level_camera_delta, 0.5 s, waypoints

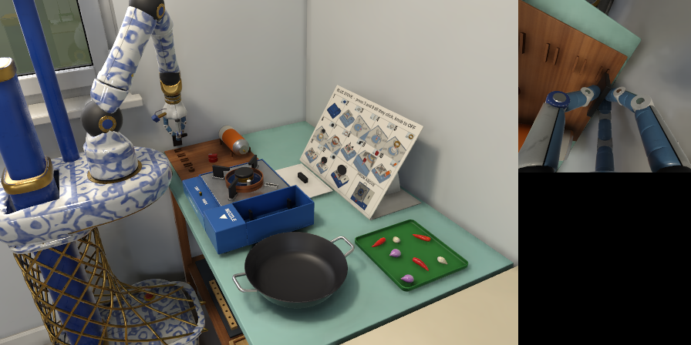R -347 659 1471, -7 99 15, -36 -16 92, 3, tips 0 -15 146, 6 4 146, -5 4 146. Base. Camera 738, -2 50 87, 100 5 0

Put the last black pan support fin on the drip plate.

R555452438499574513497t500513494i485491490m514492490 B499500501
